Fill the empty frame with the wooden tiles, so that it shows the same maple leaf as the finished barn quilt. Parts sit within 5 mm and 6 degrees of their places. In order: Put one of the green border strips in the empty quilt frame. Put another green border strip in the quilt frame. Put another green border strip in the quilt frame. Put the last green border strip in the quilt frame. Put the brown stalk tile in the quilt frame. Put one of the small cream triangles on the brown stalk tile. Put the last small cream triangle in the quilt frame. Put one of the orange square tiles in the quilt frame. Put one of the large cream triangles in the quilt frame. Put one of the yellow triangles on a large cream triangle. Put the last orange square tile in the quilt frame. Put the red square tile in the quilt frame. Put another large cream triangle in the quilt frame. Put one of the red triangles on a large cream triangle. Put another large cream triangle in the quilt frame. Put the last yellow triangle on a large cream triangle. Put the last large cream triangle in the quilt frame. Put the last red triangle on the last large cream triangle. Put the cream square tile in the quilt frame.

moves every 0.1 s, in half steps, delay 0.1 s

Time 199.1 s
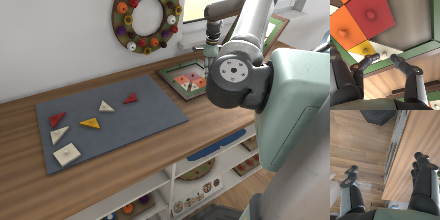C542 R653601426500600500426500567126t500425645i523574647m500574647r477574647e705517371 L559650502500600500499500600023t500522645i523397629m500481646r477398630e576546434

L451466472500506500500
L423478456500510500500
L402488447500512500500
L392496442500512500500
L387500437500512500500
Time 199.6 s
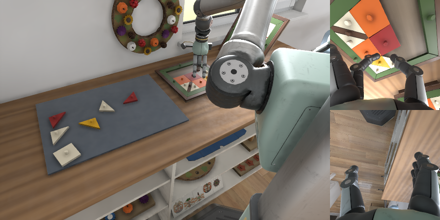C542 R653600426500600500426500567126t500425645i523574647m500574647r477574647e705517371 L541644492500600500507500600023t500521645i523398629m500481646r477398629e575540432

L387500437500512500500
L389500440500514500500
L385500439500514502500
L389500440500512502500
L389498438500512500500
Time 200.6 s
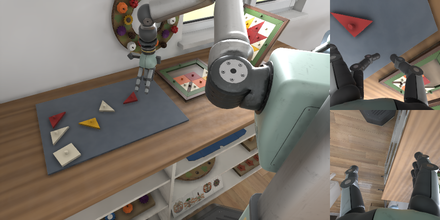C542 R652600426500600500426500567126t500425645i523574647m500574647r477574647e705517372 L481644459500600500530500595023t500521645i523398629m500481646r477398629e548541440

L389498438500512502500
L391498438502512502500
L389498438502512502500
L391498440500514500500
L391498440500514500500e397512473
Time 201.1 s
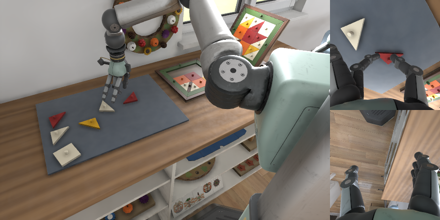C542 R652600426500600500426500567126t500425645i523574647m500574647r477574647e705517372 L454644444500600500540500592023t500521645i523398629m500481646r477398629e522545440

L389498438502512502500e396512465
L393498438502512502500e401514457
L393496438500512502500
L391496438500512502500
L391498440502512500500e401514423
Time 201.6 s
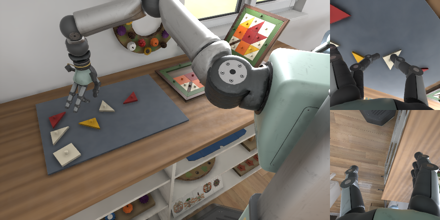C542 R652600426500600500426500567126t500425645i523574647m500574647r477574647e705517372 L421644425500600499552500585023t500521645i523398629m500481646r477398629e494549428

L393500440502512500500e403512409
L398502443502512502500e409524406
L410504448502512502500
L431506459500508502500
L451508472500506502500
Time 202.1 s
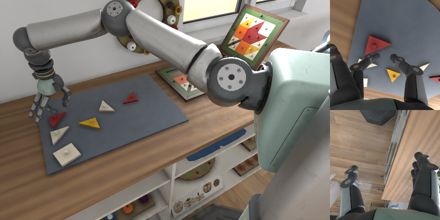C542 R652600426500600500426500567126t500425645i523574647m500574647r477574647e705517372 L394645410501600500561500579023t500521645i523398629m500481646r477398629e469555404

L473506487
L489504493
hold
hold
hold
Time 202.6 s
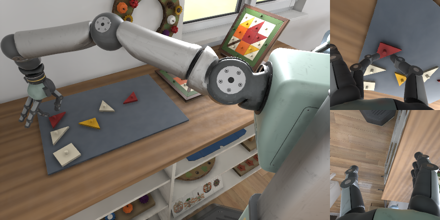C542 R652601426500600500426500567126t500425645i523574647m500574647r477574647e705517372 L389647407500600500563500578023t500521645i523398629m500481646r477398629e462561394

hold
hold
L502506496
L503514494
L503522494
L503522494
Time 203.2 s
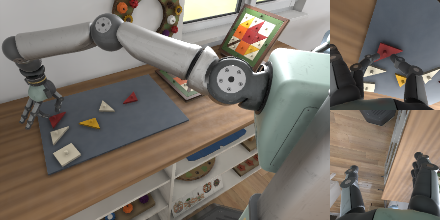C542 R652600426500600500426500567126t500425645i523574647m500574647r477574647e705517372 L389649407500600500563500578023t500521645i523398629m500481646r477398629e462562395

L502518496
L502510498t500499500m500501500
L502506498t500496500m500505500
hold
Lt500496500
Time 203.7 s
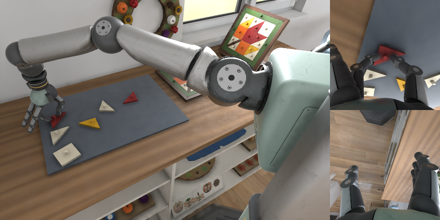C542 R652600426500600500426500567126t500425645i523574647m500574647r477574647e705517372 L389653407500600500563500578020t500520644i523398629m500482646r477398629e462564395

Lt500496500m500505500
L500500498t500496500m500505500
Lt500496500
Lt500496500m500504500
Lt500501500m500501500
Lt500497499i500501501m500505498r500501501
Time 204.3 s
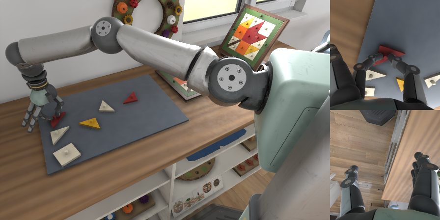C542 R652600426500600500426500567126t500425645i523574647m500574647r477574647e705517372 L389653407500600500563501578010t500515645i523398629m500488647r477398629e462564395

Lt500494498i500504503m500510496r500505505
Lt500492497i500507506m500512495r500506505
Li500507506r500506505
L502498496t500492497i500506505m500512495r500508506
L502490496i500506505r500505504
L502478498i500506504r500504503
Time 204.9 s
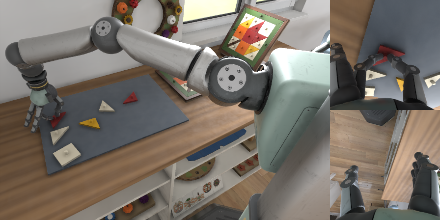C542 R652601426500600500426500567126t500425645i523574647m500574647r477574647e705517372 L389653407500600500563500578007t500514644i523405636m500489646r477408638e462564395

L510464503i500505503
L523456511
L551462527i500505503
L579474544500502500500i500506503
L602486557
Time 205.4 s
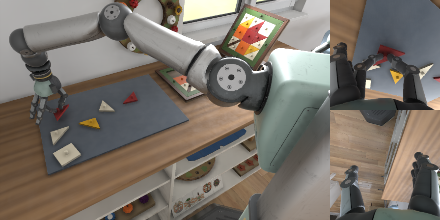C542 R652600425500600500426500567126t500425645i523574647m500574647r477574647e705517372 L396645411499600500563500578007t500514644i523412641m500489646r477411640e467557402

L613494563i500505502
L615498563i500505502
L613500561500502498500i500505502m500512495
L613498561e597480559
L613498563t500496498m500508497e601478549
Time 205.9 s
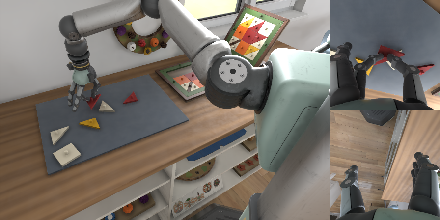C542 R652601426500600500426500567126t500425645i523574647m500574647r477574647e705517372 L426644429499600500564500577006t500514644i523421644m500489646r477411640e493549428

L613496563t500498499i500498499m500505498r500499499
L613498563498502498500i500495498r500497498
L613498565i500493497r500496497
L613496565i500493497
L613496563
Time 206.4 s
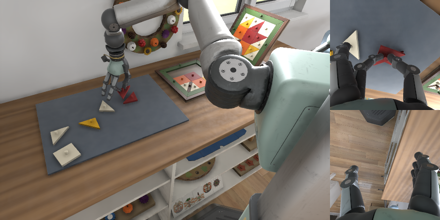C542 R652601426500600500426500567126t500425645i523574647m500574647r477574647e705517372 L456644448500600500565500576007t500515644i523417643m500489646r477410639e521545440

L613498563500502500500
L615498565i500498499m500504499r500496497
L611496562e582490492
L611496562500502498500e574488487
L613496565
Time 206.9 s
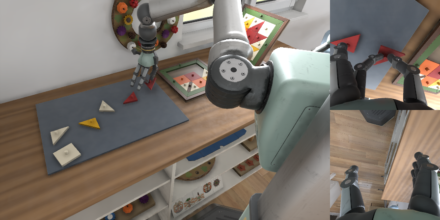C542 R652601426500600500426500567126t500425645i523574647m500574647r477574647e705517372 L486644466499600500566500575008t500515644i523412640m500489646r477408638e547543441

L613498563i500499499m500505498
L613498563
L611498562500502500500
L613496565
L611498562
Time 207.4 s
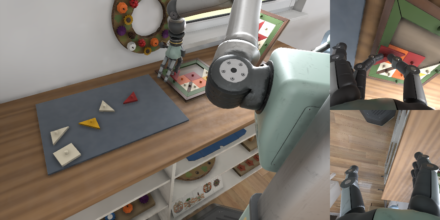C542 R652600426500600500426500567126t500425645i523574647m500574647r477574647e705517372 L516644485499600500567500574008t500515644i523411639m500489646r477408638e565543437

L607500562500502498500e519504494
L603502559
L592504552
L570508539
L551508529
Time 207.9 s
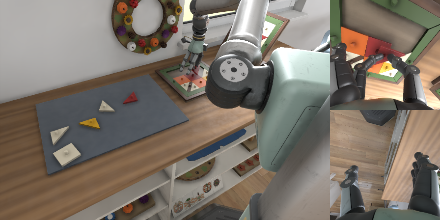C542 R653601426500600500426500567126t500425645i523574647m500574647r477574647e705517372 L544645501500600500568501574008t500515644i523411639m500489646r477408638e571545436

L528506516
L513504506
hold
hold
hold
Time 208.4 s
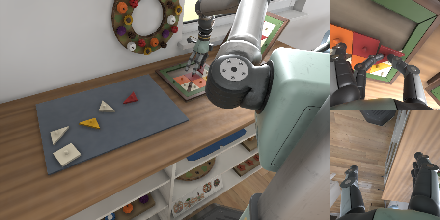C542 R652600426500600500426500567126t500425645i523574647m500574647r477574647e705517372 L549647505500600500568500574008t500515644i523411639m500489646r477408638e572547437

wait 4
L498498498
hold
hold
hold
L498508498
L498516500500498500500
L498520500
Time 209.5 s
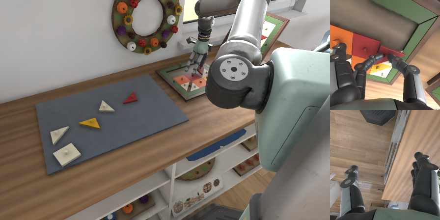C542 R653600426500600500426500567126t500425645i523574647m500574647r477574647e705517372 L549648505500600500567500574008t500515644i523411639m500489646r477408638e571548437

L500518498
L500514498
L500510498i500501500m500504498
L499506496t500499500i500501500m500501500r500499500
L499504496t500501500i500499500m500499500
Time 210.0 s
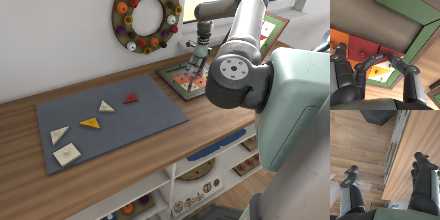C542 R653601426500600500426500567126t500425645i523574647m500574647r477574647e705517372 L549653505500600500567500574008t500515644i523412640m500489646r477408638e571551438

L501502496i500499500
L500502498t500501500m500499500r500500501
Lt500502500m500499500r500502502
Lt500503500m500497500r500502501
L501496496t500505500i500496497m500492500r500497498
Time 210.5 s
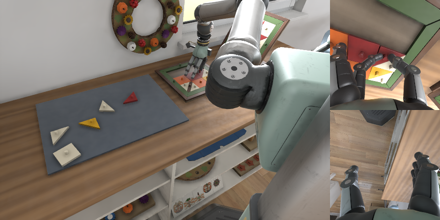C542 R653600426500600500426500567126t500425645i523574647m500574647r477574647e705517372 L549654505500600500567500574011t500516645i523411639m500488646r477408638e571551439

L501492496i500491494m500491500r500492494
Li500489492m500495500r500490492
L498496498i500491493r500493494
Li500495495r500496496
Li500497497r500496496
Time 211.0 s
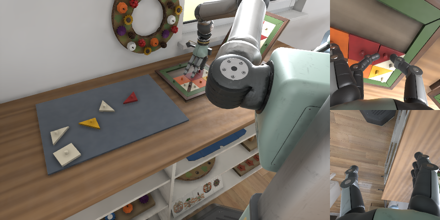C542 R653601426500600500426500567126t500425645i523574647m500574647r477574647e705517372 L549653505500600500567500574023t500521645i523400632m500480646r477401633e572551438

Li500496497
L500488498i500498498r500496496
L498478498i500496496
L491464493500498500500i500498498
L482460484500496500500
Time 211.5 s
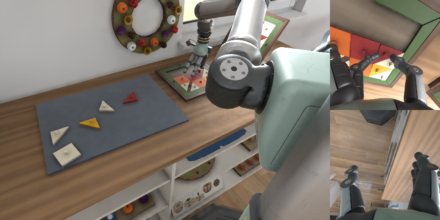C542 R653601426500600500426500567126t500425645i523574647m500574647r477574647e705517372 L548650504500600500567500574023t500521645i523399630m500480646r477402633e572550438

L458464464500490500500r500494494
L432478445500482500500e498470488
L414488433500478500500e491474491
L405496425500476500500r500496496e486482496
L401500423500474500500e482486502
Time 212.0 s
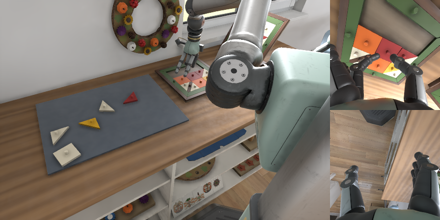C542 R653601426500600500426500567126t500425645i523574647m500574647r477574647e705517372 L535643494500600500557500582023t500521645i523397629m500480646r477401632e572542434

L401500425500474500500e473488505
L403500425498474502500e465490508
L399500423498474502500
L401498423500474500500r500496496
L403498423500474500500
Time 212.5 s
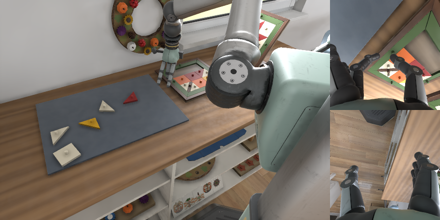C542 R652600426500600500426500567126t500425645i523574647m500574647r477574647e705517372 L506644471500600500534500594023t500521645i523397629m500480646r477402633e564538435

L401498423500474502500
L401498423500474502500
L401498423498474500500r500496496e422496508
L401498423498474500500e417496504
L403500425500474502500e415498499
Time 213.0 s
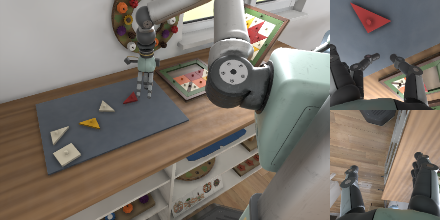C542 R652601426500600500426500567126t500425645i523574647m500574647r477574647e705517372 L480644450500600500509500600023t500521645i523397629m500480646r477402633e546536438

L403500423500474502500e414502497
L401498423500474500500r500494494
L403498423500474500500
L405498425500474502500
L405498425500474502500r500496496
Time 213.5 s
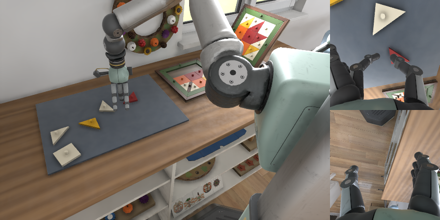C542 R652600426500600500426500567126t500425645i523574647m500574647r477574647e705517372 L453644429500600500485500599023t500521645i523397629m500480646r477401632e521537435

L403496423500474500500
L403498423500474500500
L401498421500474502500
L403498423500474502500
L403498423502474502500r500496496e412512432
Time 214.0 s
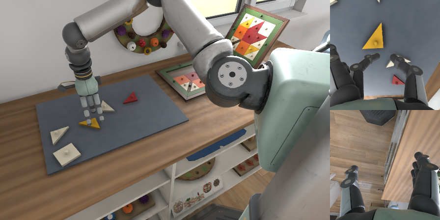C542 R652600426500600500426500567126t500425645i523574647m500574647r477574647e705517372 L427644409500600500461500592023t500521645i523397629m500480646r477402633e495540425

L407500426502474500500e416514427
L414504429500476500500e424522428
L419508435500480502500
L438510452500484502500r500496496
L456510464500488502500
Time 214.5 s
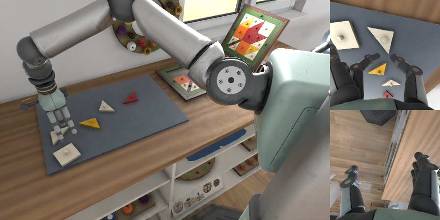C542 R652600426500600500426500567126t500425645i523574647m500574647r477574647e705517372 L403645390500600500442500582023t500521645i523397629m500480646r477402633e473545405

L476508479500492502500
L491504489
L499500496r500496496
hold
hold
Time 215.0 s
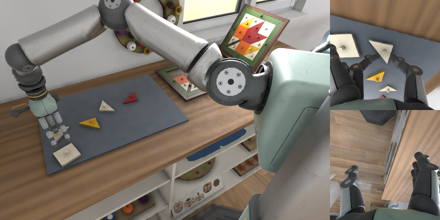C542 R652601426500600500426500567126t500425645i523574647m500574647r477574647e705517372 L399647386500600500439500579023t500521645i523397629m500480646r477402633e468549399

hold
Lr500496496
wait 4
L504498497r500496496
hold
hold
hold
